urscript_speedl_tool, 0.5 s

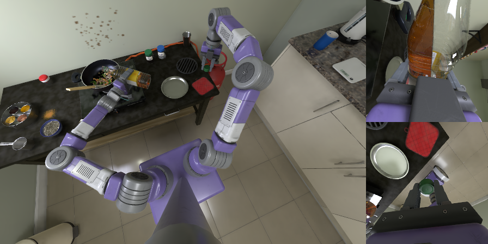R 136 527 540, -5 99 -15, 96 0 -29, 36. L -306 580 530, 44 5 90, 19 -98 -4, 76. Camera 807, 0 93 37, 100 0 0

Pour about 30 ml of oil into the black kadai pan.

speedl(in_tool([0.000, 0.000, 0.000, 0.00, 0.00, 0.00]), a=5) # right
rq_move(179) # right
speedl(in_tool([0.000, 0.008, -0.002, -0.03, 0.00, -0.12]), a=5) # left
rq_move(64) # left
